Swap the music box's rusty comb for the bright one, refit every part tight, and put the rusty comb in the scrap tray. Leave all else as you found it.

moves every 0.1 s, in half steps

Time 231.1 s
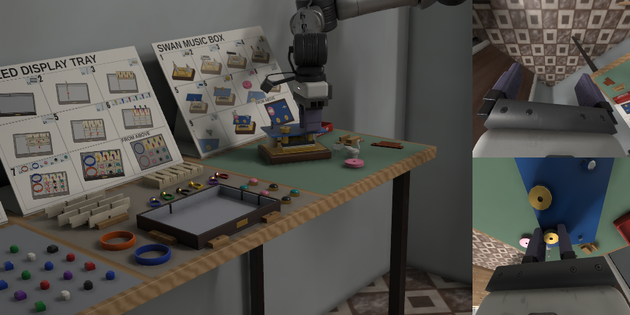C517 R539602639500600500487500599024e551543718 L674565607500600500401500513094e755528617

R498500498500614500500
R498500498500616500500e500496500
R498500500500616500500
R498500500500616500500
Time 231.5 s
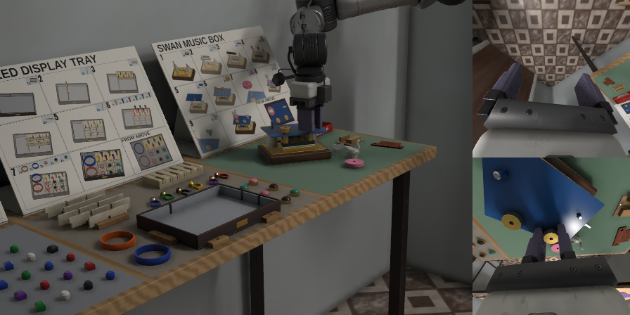C517 R539602639500600500568500573024e551543718 L674565607500600500401500513094e755528617

R498500500500606502511
R498500500500566502500
R498500500500524500500
hold
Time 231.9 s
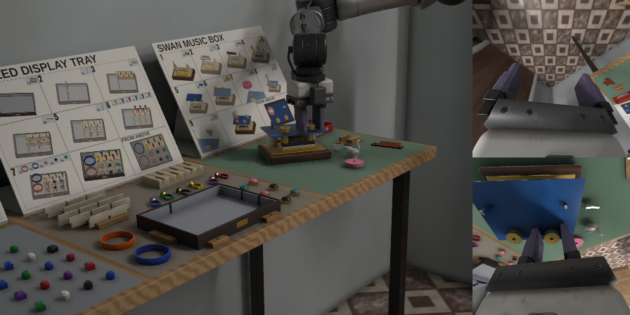C517 R539602639500600500592500540035e551543718 L674565607500600500401500513094e755528617

hold
hold
R502500500500490500500
R500500500500450500500
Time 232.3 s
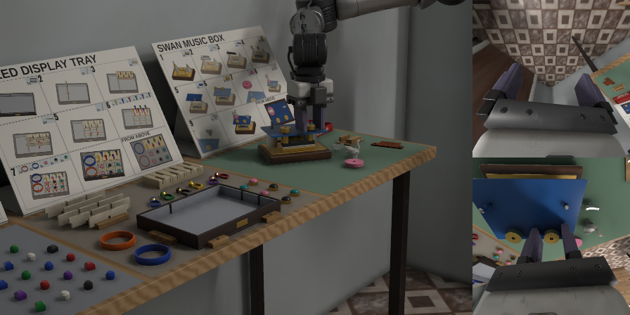C517 R539602639500600500588500547035e551543718 L674565607500600500401500513094e755528617

R500500500500408500500
R500500500500390500500
R500500500500386500500
R500500500500386500500
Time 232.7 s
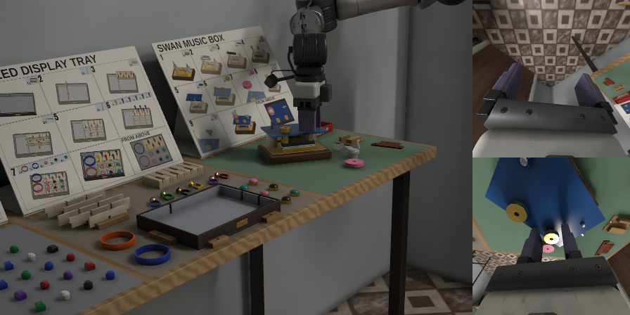C517 R539602639500600500524500597035e551543718 L674565607500600500401500513094e755528617

R500500500500386500500
R500500500500386500500
R500500500500384500500
R500500500500386500500
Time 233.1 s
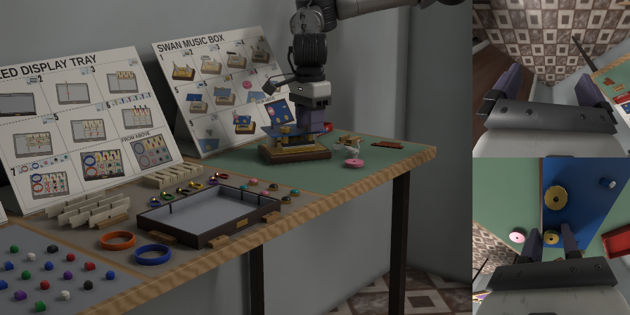C517 R539602639500600500441500581035e551543719 L674565607500600500401500513094e755528617

R500500500500386500500e498490500
R500500500500386500500
R500500498500386500500
R500500500500386500500
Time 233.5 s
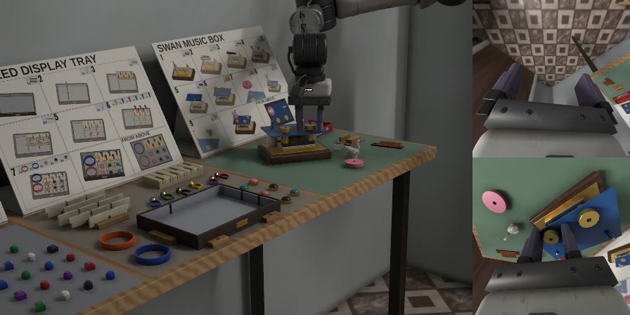C517 R539602638500600500400500508035e551542718 L674565607500600500401500513094e755528617

R500500500500386500500
R500500500500384500500
R500500500500386500500
R500500500500386500500
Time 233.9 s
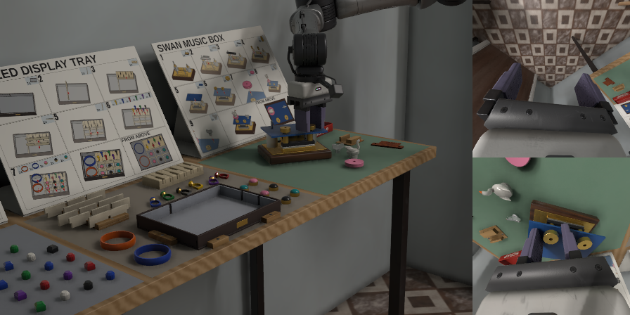C517 R539602639500600500430500429035e551542718 L674565607500600500401500513094e755528617

R500500500500386500500
R500500500500384500500
R500500500500384500500
R500500500500386500500
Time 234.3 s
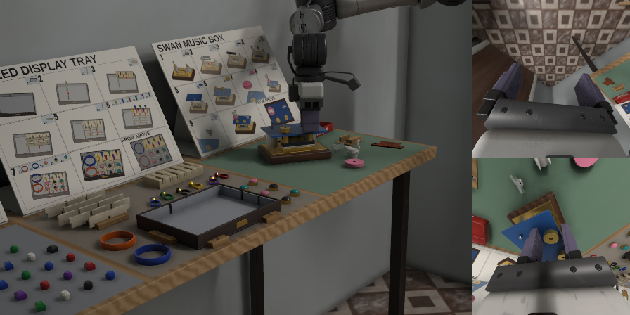C517 R539602639500600500510500401035e551542718 L674565607500600500401500513094e755528617

R500500500500386500500
R500500500500386500500
R500500500500394500493
R500500500500434500500
